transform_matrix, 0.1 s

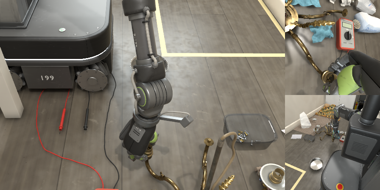R 325 -503 101, 30 40 -87, -64 -59 -49, 28, tips 16 29 113, 26 72 114, 7 72 114, -12 47 57, -25 44 52. Camera 267 -943 756, 6 70 -71, 100 -5 4
matrix: 0.706 -0.641 0.301 0.325 -0.704 -0.589 0.398 -0.503 -0.077 -0.493 -0.867 0.101; gripper: 0.028; thumb: 0.016 0.029 0.113; index: 0.026 0.072 0.114; middle: 0.007 0.072 0.114; ring: -0.012 0.047 0.057; little: -0.025 0.044 0.052

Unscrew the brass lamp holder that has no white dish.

matrix: 0.951 -0.296 0.089 0.326 -0.300 -0.816 0.493 -0.503 -0.073 -0.496 -0.865 0.101; gripper: 0.013; thumb: 0.017 0.041 0.109; index: 0.025 0.065 0.113; middle: 0.007 0.066 0.112; ring: -0.013 0.047 0.055; little: -0.025 0.045 0.051
